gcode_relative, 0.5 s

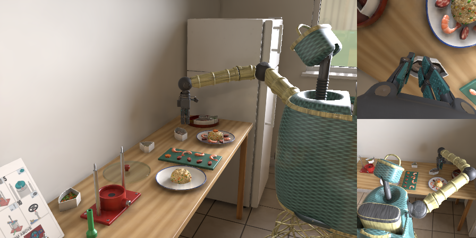R 803 -374 94, 0 -1 -100, -47 88 -1, 21. Base. Camera 35 1391 717, 40 -87 -30, -91 -42 0

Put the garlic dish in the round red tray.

G91 G1 X57.3 Y160.0 Z0.9
